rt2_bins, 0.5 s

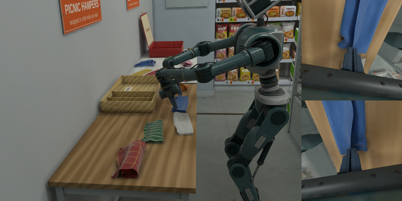R 485 -118 36, -34 2 -94, 94 0 -34, 2. L 500 118 36, -35 1 -94, -94 0 35, 2. Base. Camera 379 1877 706, 14 -93 -34, -99 -13 -4

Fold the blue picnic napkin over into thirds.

0 132 128 120 129 133 128 255 131 128 120 128 133 128 255 128 128 128
